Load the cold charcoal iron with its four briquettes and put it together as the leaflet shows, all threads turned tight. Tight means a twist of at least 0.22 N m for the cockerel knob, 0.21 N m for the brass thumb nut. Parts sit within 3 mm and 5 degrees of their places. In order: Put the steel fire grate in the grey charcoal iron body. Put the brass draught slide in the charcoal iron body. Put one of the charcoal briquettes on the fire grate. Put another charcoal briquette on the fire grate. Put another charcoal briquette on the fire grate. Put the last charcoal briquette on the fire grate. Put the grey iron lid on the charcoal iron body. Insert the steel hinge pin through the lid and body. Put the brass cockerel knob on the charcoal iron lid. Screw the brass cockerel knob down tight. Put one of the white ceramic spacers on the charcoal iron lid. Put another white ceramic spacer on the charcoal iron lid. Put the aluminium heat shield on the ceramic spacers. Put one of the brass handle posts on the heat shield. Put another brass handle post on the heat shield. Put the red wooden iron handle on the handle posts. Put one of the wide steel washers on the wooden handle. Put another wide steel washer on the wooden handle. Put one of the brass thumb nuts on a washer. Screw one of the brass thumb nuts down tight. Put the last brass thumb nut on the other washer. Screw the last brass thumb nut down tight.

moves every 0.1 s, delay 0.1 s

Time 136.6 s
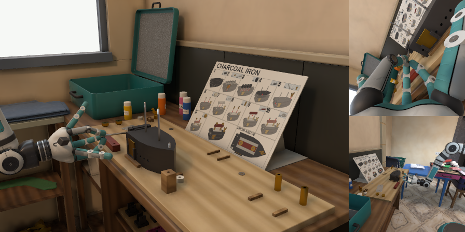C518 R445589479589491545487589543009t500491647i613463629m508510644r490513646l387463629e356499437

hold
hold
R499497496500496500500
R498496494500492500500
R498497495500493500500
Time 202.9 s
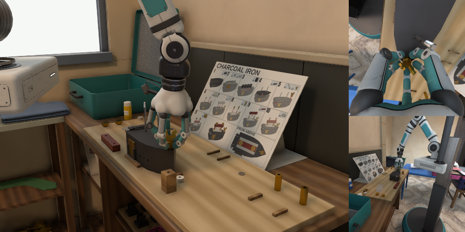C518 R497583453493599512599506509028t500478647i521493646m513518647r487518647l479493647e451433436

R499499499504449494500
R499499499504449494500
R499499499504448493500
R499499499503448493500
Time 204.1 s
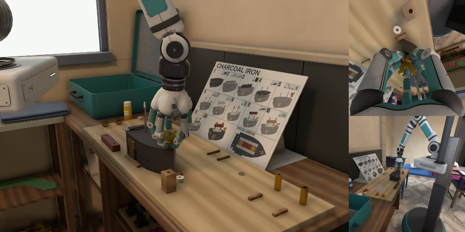C518 R497583453493599511422487561028t500478647i521493646m513518647r487518647l479493647e451433436

R498498499501472496500
R499499499
hold
hold
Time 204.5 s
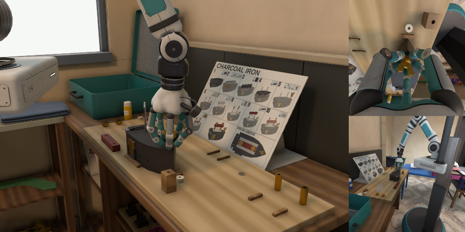C518 R497583453494599510406491532028t500478647i521493646m513518647r487518647l479493647e450432437

Rt500502500m499499500r501499500l501500500
R499499499500502501500t500505500i496501500m497496500r503496500l504501500
R499499499500503501500t500506500m496495500r503495500l505502500
R499499499500503500500t500506500i496502500m496495500r503495500l505502500
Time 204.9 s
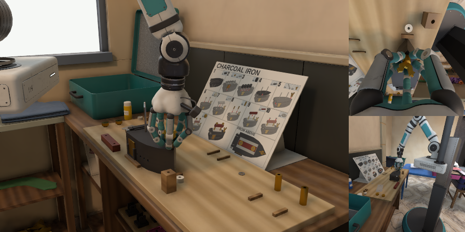C518 R497583453493599510406490534023t500481647i520493647m512516647r489516647l481494647e450433437

R499499499500503500500t500506500i495502500m496495500r504495500l505502500
R499500499500505500500t500501499i495502500m499499499r501499499l501500499
R499500499499518502500i495501500
R499500499498532504500t500505498i498501499m496495497r504494497l504501498
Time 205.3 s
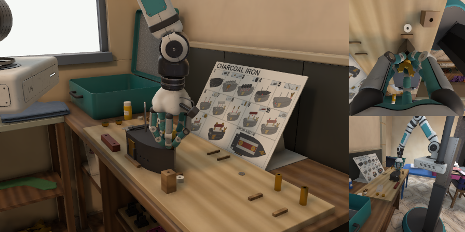C518 R497583453494599511413489548019t500483648i515495647m511514648r490515648l483495647e450433437

R499500499498542505500t500510496i494502496m493491495r506490495l509503496
R499499499497548505500i493503495m492491495r506489495l510503496
R499499499497550505500i493504496
R499499500497550505500i494504496r504488495
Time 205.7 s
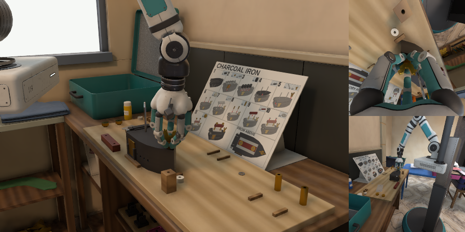C518 R497583453494599511465488593016t500485648i514494646m510512648r492514648l485496647e450433436

R499499499497550506500i494505496
R499499499497550506500
R500499499497551505500
R500499499497551505500
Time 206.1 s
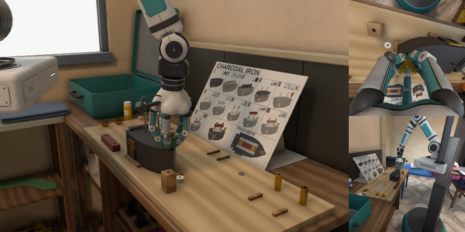C518 R497583453494599511540492591016t500485648i515495647m510512648r492514648l485495647e450433437

R499499499497550506500
R499499499497550506500m491493495r502488495l508501497
R499499499497550506500
R499499499497550506500
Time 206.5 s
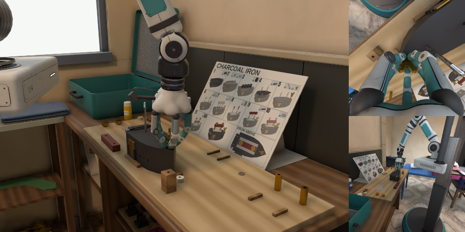C518 R497583453494599511593502538016t500484648i515495647m510512648r492513648l485495647e450433437

R499499499497550506500
R499499498497547505500
R499499498498541504500
R499499499499526503500
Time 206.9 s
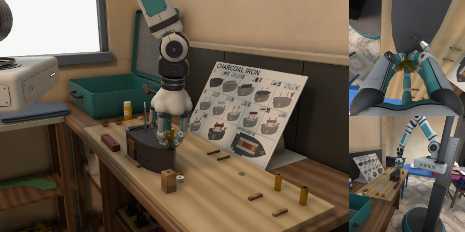C518 R497583453494599511595509469015t500484648i515495647m509512648r491513648l485494648e450433437

Ri492503495m493493495r502490495l508504495
hold
R499499499500500500500
hold
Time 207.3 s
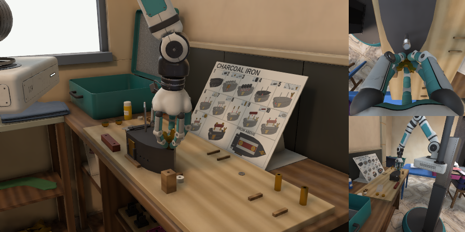C518 R497583453494599511592510461015t500484648i515495646m509512647r491513647l484494647e450433437

hold
Rt500509496i493502497m495495497r502492497l508503496
Rt500504499i497501499m498498499r501496499l503501499
Rt500499500i501500500m500501500r499500500l499500500
hold
Rt500499499m500500499r499500499
Ri501500499m500501499r499501499l499500499
Rt500498500i502499500m501502500r498502500l498499500
Rt500494500i506498500m504505500r496505500l494498500
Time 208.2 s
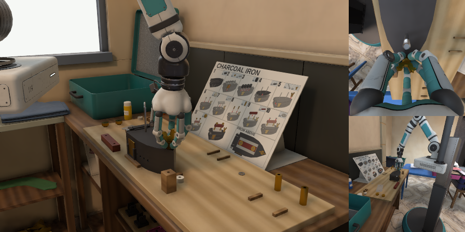C518 R497583453494599511592510461020t500481648i517494646m510514647r490515647l482494647e450433437

Rt500493499i509497500m505507500r495506500l492498500
Rt500492498i511497500m506508499r495507499l491498499
R499499499t500491499i511496501m506508500r494508500l490497500
Rt500491500i510497501m506508500r494507500l491497500
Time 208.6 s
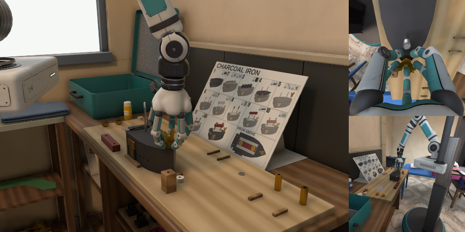C518 R497583453494599511592510461037t500473647i527492646m515521647r485521647l474492647e450433437

Rt500494500i506498500r496505500l495498500
Ri502499500
Ri499500500
hold
hold
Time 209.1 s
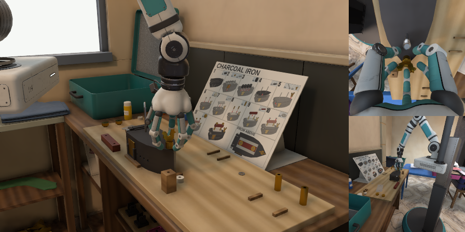C518 R497583453494599511592510461052t500466647i533489647m520528647r480527647l468489647e450433437

hold
R499498499
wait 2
R499495498
R499490498
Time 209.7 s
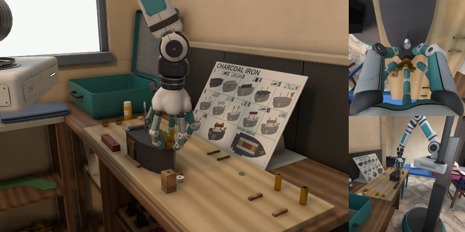C518 R497583453494599511592510461052t500466647i532489647m520528647r480527647l468489647e450432437

R499484499500498500500
R499478499500495499500
R500477499499483497500
R500481500497469495500
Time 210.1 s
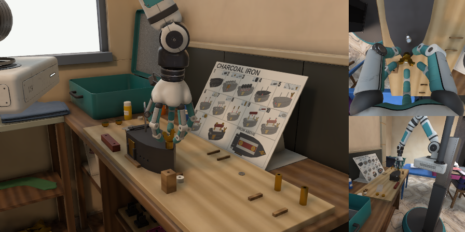C518 R497576453494599510593509464052t500466647i532489647m520528647r480527647l468489647e445429436

R504487499496462495500
R509493497496462495500
R512497496497469497500
R510499497497478498500
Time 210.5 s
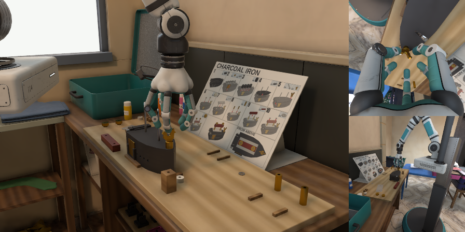C518 R500570452499600502598501522052t500466647i532489647m520528647r480527647l468489647e441427437

R506499497498488499500
hold
R499499499500499499500
hold
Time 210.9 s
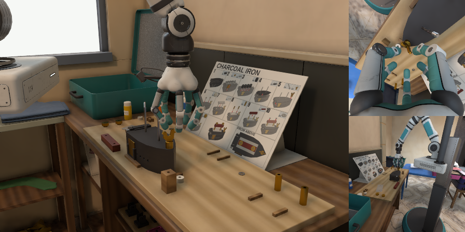C518 R503570451500600500593500537052t500466647i532489647m520528647r480527647l468489647e442427437

hold
hold
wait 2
R499504500500494500500t500504500i496501500m497497500r502497500l503501500
R498510501500489500500t500506500i495502500m497495500r503496500l505502500
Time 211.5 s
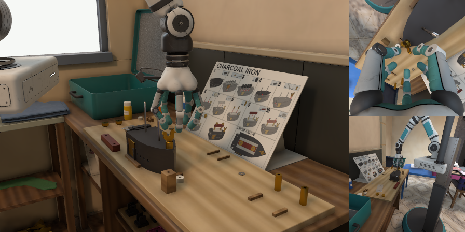C518 R502570452500600500592500538052t500466647i532489647m520528647r480527647l468489647e442427437

R499513501500492500500t500502499i498501499m499498499r501499499l502501499
R499512500t500505498i493503497m496494497r504494497l507503497
R499506499t500502500i498501500m499499500r501499500l501501500
Rt500501500i498501500m499498500r501499500l501500500
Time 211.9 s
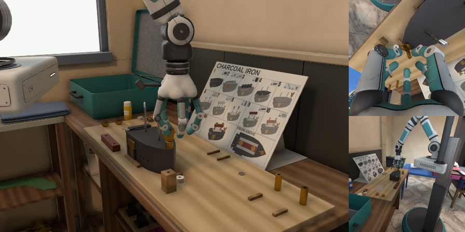C518 R502576452500600500588500547040t500472646i526492645m517522645r483523645l474492645e446430438

Rt500503499i495501499m497496499r503496499l505501499
Rt500500501i501499501m500501501r500500501l500500501
R499500499t500499501i502499501
R499500498501504500500
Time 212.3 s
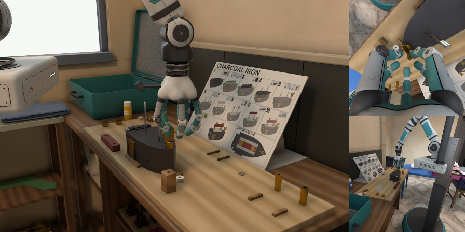C518 R502576452500600500588500547036t500473646i524492646m515520646r485521645l476492645e446430438

R499499497501510500500m501501500
R498499496500515500500
R498499495500518500500
R498499495500519500500
